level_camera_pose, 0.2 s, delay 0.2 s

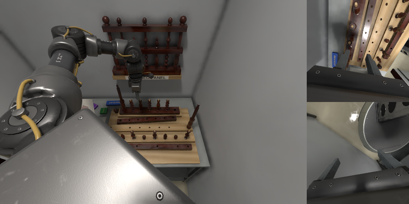R 206 987 -297, -1 100 2, -77 -2 64, 110. L -94 566 535, 0 100 0, 1 0 -100, 46. Base. Head 39 50. Camera 1609, 0 77 64, 100 0 0
R552747176499600502423498564110 L476641384500600500501500400046 B500500500 E500500

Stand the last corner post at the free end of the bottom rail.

L502642377500600500501500400046
